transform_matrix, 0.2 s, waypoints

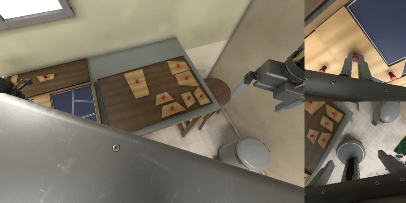R 370 -210 327, 0 0 -100, -8 -100 0, 110. L 199 634 47, -1 0 -100, -16 -99 0, 15. Base. Camera 111 19 669, 44 14 -89, 30 -96 0
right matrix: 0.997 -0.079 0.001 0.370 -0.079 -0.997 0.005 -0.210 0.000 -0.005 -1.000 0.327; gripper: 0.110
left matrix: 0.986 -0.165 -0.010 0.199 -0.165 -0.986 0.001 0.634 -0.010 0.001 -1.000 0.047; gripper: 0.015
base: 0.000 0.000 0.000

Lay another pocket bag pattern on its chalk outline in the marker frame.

left matrix: 0.986 -0.164 -0.009 0.199 -0.164 -0.986 0.001 0.634 -0.009 0.000 -1.000 0.042; gripper: 0.009
